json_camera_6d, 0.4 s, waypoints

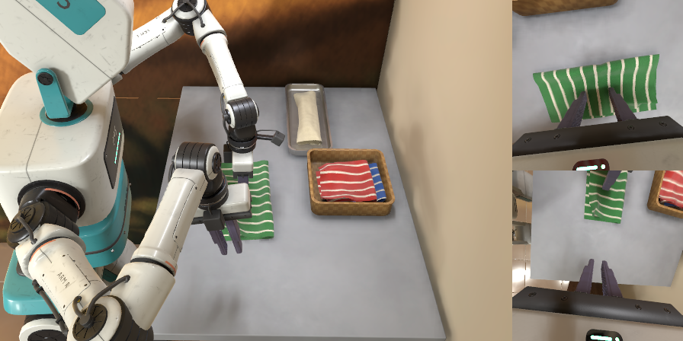R -50 152 1001, 17 65 74, 99 -13 -12, 19. L -33 61 1284, 0 73 69, 3 68 -73, 54. Base. Camera 938, 0 -73 -68
{"right": {"position": [-0.050, 0.152, 1.001], "rotation": [-0.017, -0.753, 0.658, 0.985, -0.126, -0.118], "gripper": 0.019}, "left": {"position": [-0.033, 0.061, 1.284], "rotation": [1.000, -0.019, 0.025, 0.031, 0.685, -0.728], "gripper": 0.054}, "base": [0.000, 0.000, 0.000]}

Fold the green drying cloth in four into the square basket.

{"right": {"position": [-0.050, 0.152, 1.001], "rotation": [-0.017, -0.753, 0.658, 0.985, -0.125, -0.117], "gripper": 0.019}, "left": {"position": [-0.033, 0.062, 1.285], "rotation": [1.000, -0.018, 0.025, 0.031, 0.685, -0.728], "gripper": 0.049}, "base": [0.000, 0.000, 0.000]}
